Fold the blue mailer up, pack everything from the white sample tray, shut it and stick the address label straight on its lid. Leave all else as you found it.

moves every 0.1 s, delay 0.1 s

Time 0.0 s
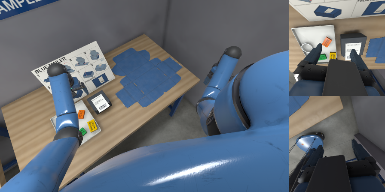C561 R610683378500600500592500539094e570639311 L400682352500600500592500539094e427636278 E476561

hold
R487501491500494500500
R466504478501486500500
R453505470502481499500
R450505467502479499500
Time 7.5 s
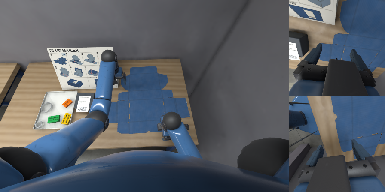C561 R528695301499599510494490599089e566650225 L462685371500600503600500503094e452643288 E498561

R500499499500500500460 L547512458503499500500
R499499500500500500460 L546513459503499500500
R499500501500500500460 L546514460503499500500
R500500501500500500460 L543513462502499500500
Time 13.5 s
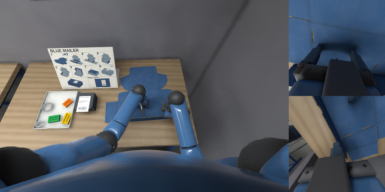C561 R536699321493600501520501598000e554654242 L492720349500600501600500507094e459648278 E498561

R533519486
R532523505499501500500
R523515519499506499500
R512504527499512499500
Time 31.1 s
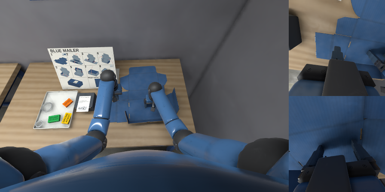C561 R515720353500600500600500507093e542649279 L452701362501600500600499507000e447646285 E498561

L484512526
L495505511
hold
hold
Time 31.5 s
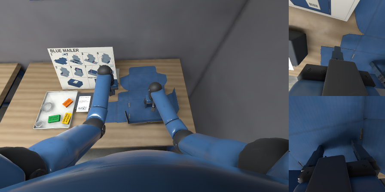C561 R515720353500600500600500507093e542649279 L447705370500600500600500507000e446643291 E498561

hold
hold
L500503504
L500504505
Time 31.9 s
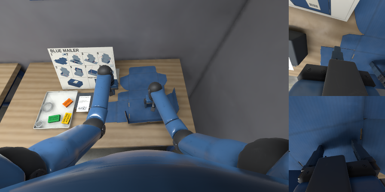C561 R515720353500600500600500507093e542649279 L447705370500600500600500507000e446643291 E498561

L500504506
hold
hold
hold
L500519503
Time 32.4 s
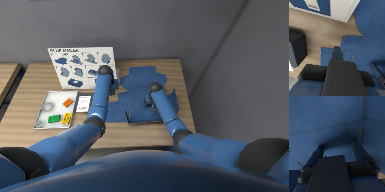C561 R515720353500600500600500507093e542649279 L447706371500600500600500507000e446643292 E498561

L500535503500499500500
L501535502
L502528502
L503520503
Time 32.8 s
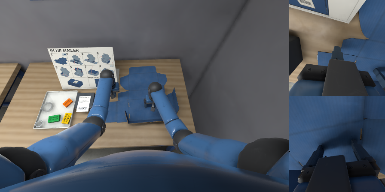C561 R515720353500600500600500507093e542649279 L447718371500600500600500508000e446642294 E498561

L504512504
L507505504
L510504504
L507503503
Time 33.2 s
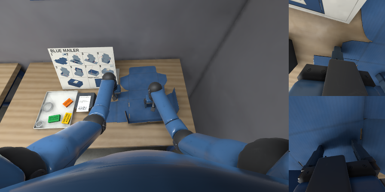C561 R515720353500600500600500507093e542649280 L449721371499600501600501508000e447641295 E498561

hold
L505502503
L505500503
L506494503
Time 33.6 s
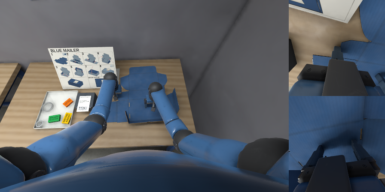C561 R516720353500600500600500507094e543649279 L450721371499600501600501508000e448641295 E498561

L507488504
L509485504
L511484504
L514485504
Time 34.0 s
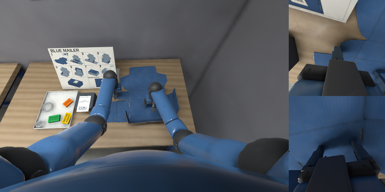C561 R516720353500600500600500507094e543649280 L451715371498600501600502508000e448642293 E498561

L516487504
L517489504
L519492504
L522498505
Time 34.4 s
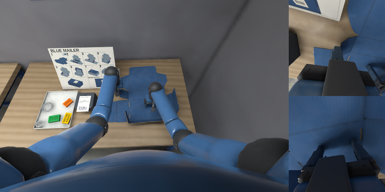C561 R516720353500600500600500507094e543649280 L456707372499600501600501508000e450642294 E498561

L526504505
L527503505
L528501506
L528504506
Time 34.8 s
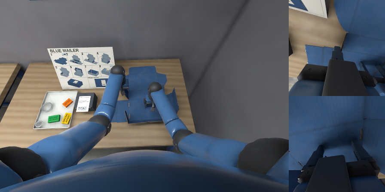C561 R515720353500600500600500507094e542649279 L466706372499600501600500508000e454641295 E498561

L527509505
L524514505
L521519505
L517524504
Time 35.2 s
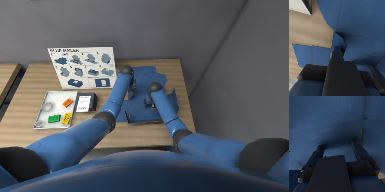C561 R515720353500600500600500507094e542649279 L478710373499600501600500508000e458638298 E498561

L511521503
L498494501
L487464498
L474455493
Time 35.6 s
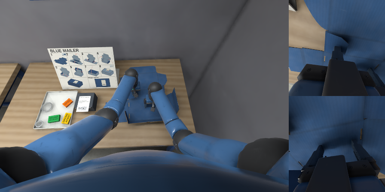C561 R515720352500600500600500507094e542649279 L480711373500600501600500508000e458639296 E498561

L459462486
L447477479
L440496473
L439512468
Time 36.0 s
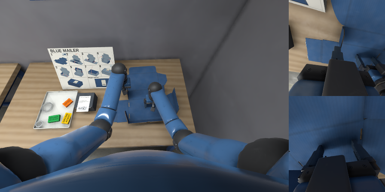C561 R515720353500600500600500507094e542649280 L461697365500600502600500508000e449647284 E498561

L442523464
L446530463
L450533464
L460535471
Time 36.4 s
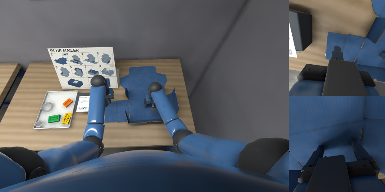C561 R515720353500600500600500507094e542649280 L436707348500600501600499508000e443652268 E498561

L478537484
L493533495
L501521501
L505510502
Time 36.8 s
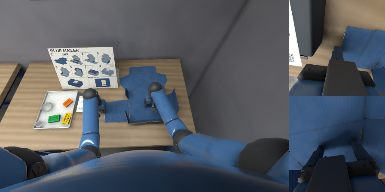C561 R515720353500600500600500507094e542649279 L428720341500600501600500508000e442653264 E498561

L508504503
L508504503
L506503503
hold
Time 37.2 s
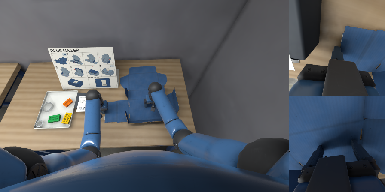C561 R516720353500600500600500507094e543649280 L430721342499600501600501508000e443653264 E498561

L505502503
L505498503
L506492503
L508486503
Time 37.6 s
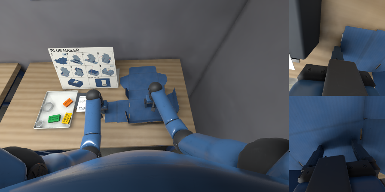C561 R516720353500600500600500507094e543649279 L430720342498600501600502508000e443653263 E498561

L510484503
L511484503
L513485504
L516487504
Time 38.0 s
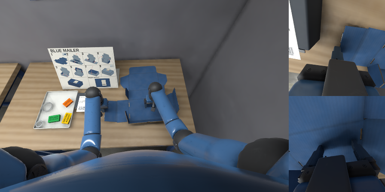C561 R515720353500600500600500507094e543649280 L433712342498600501600502508000e444653263 E498561

L517488504
L520493504499500496500
L524500505500500491500
L527506505500500487500
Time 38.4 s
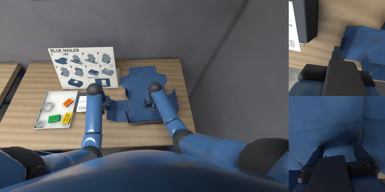C561 R516720353500600501600500507094e543649280 L439705343501600501600499508000e444653264 E498561

L528508505500500486500
L522510505501500489500
L510519503501500494500
L502528502
